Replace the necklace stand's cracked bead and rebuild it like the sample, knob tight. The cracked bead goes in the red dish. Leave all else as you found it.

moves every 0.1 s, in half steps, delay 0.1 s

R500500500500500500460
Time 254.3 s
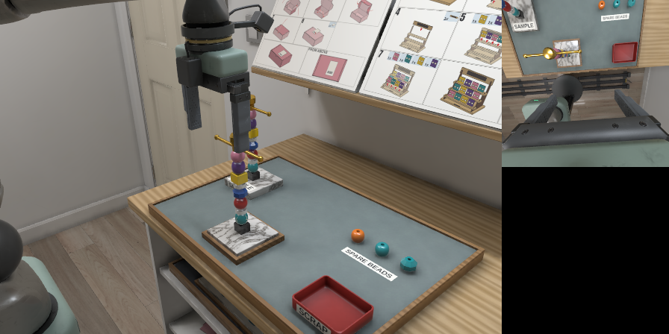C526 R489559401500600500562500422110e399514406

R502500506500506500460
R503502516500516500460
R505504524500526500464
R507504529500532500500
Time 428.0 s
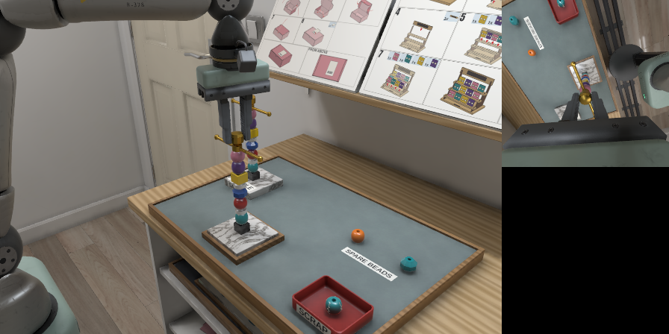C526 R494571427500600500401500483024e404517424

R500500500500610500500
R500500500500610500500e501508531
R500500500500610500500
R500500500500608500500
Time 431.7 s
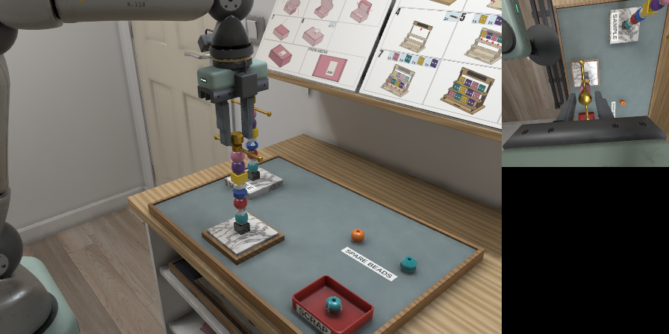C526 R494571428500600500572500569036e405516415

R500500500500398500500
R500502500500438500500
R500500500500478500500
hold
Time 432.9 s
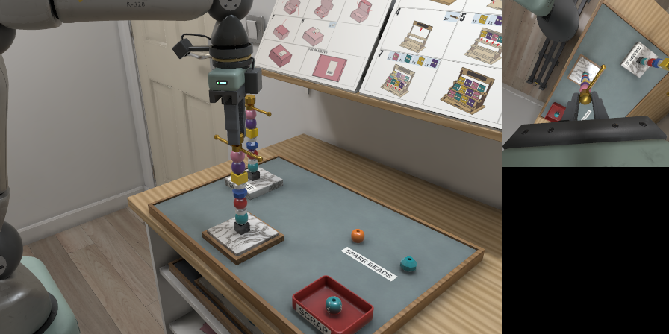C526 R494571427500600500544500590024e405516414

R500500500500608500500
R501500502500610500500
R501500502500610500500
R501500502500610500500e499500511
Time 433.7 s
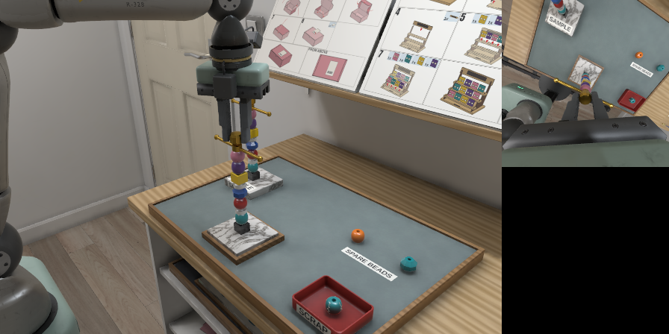C526 R494571427500600500585500447024e405516417

R500500500500610500500
R500500500500610500500
R501500502500610500500e500504515
R500500500500610500500
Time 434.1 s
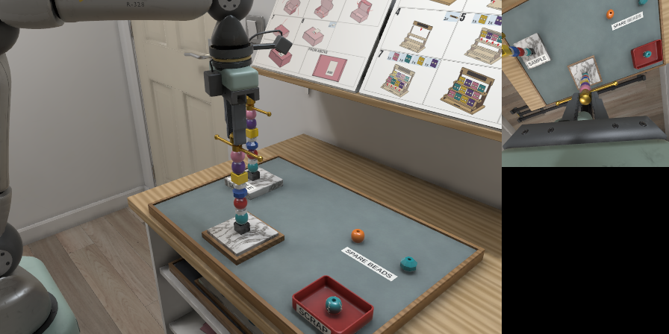C526 R494571427500600500517500402024e404516419

R500500500500608500500
R502500499500610500500
R502500499500610500500
R502500499500610500500
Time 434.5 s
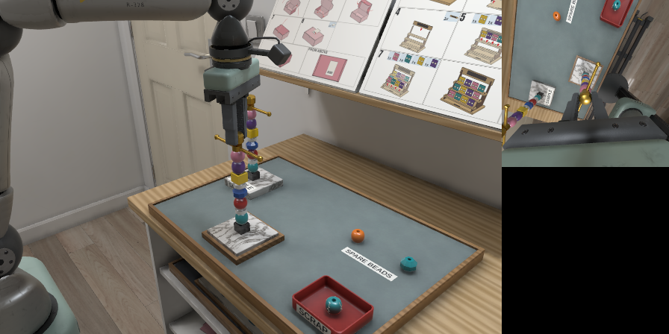C526 R494571427500600500438500421024e404517421

R500500500500610500500
R500500500500608500500e500502519
R500500500500608500500
R500500500500610500500
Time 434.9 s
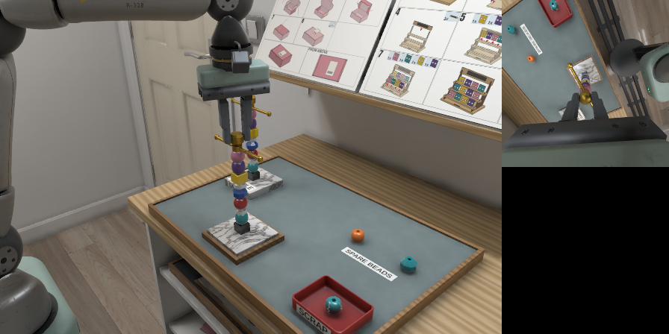C526 R494571428500600500400500493024e404517424

R500500500500610500500
R500500500500610500500
R500500500500610500500e502510533
R500500500500610500500
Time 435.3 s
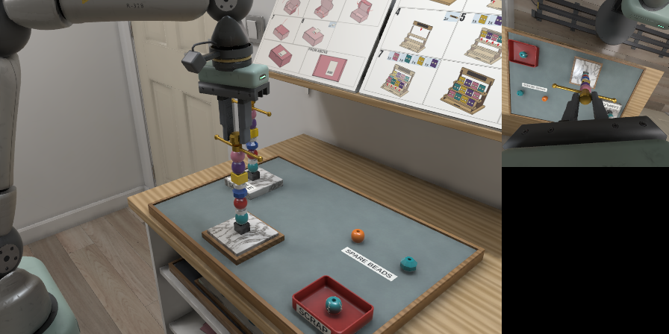C526 R494571427500600500428500570024e404519430

R500500500500600500512
R500500500500562500500
hold
hold
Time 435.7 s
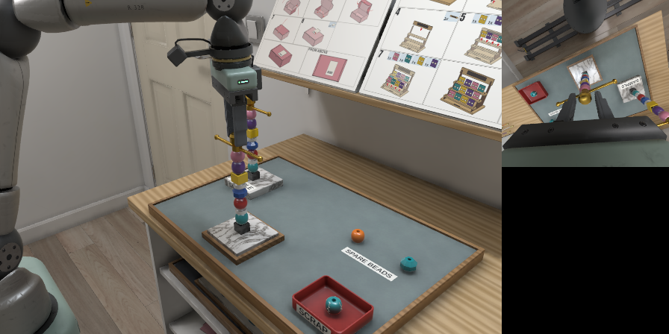C526 R494571428501600500469500595036e404520434

R500500500500500500500
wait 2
R500500500500454500500
R500500500500406500500
R499500498500392500500
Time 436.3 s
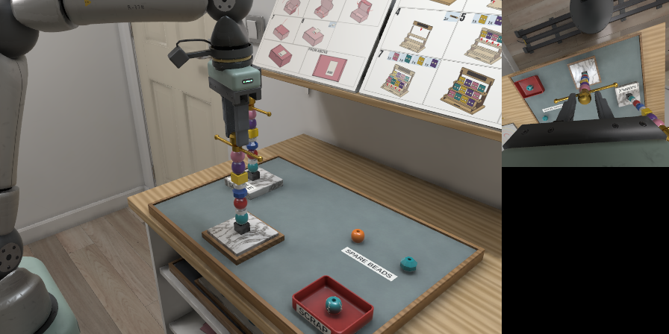C526 R494571428500600500447500585036e404520433

R500500500500392500500
R500500500500390500500
R500500500500390500500
R500500500500392500500
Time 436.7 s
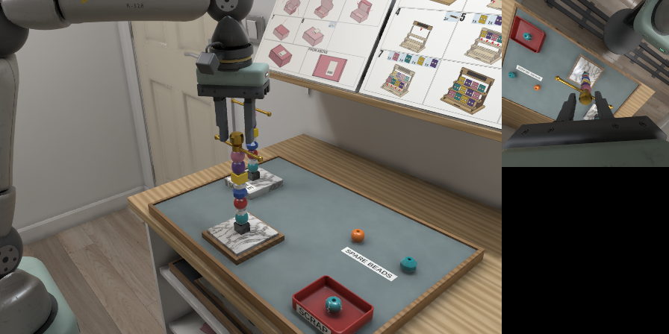C526 R494571427500600500400500507036e404517424

R500500500500390500500
R500500500500390500500
R500500500500390500500
R500500500500392500500
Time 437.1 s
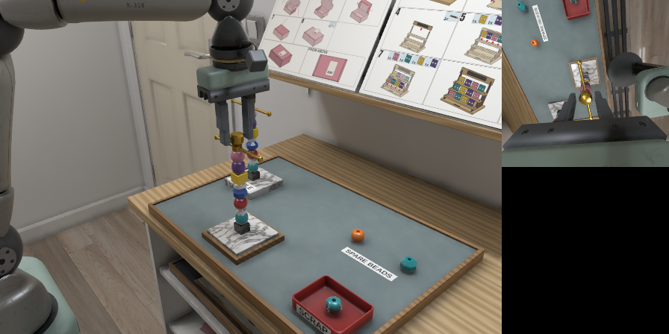C526 R494571427500600500428500430036e404517421

R500500500500392500500
R500500500500390500500
R500500500500390500500
R500500500500392500500
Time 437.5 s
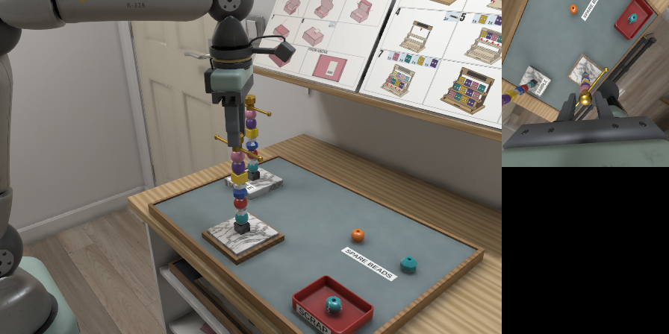C526 R494571427500600500503500400036e405516418

R500500500500392500500
R500500500500390500500
R500500500500390500500
R500500500500390500500
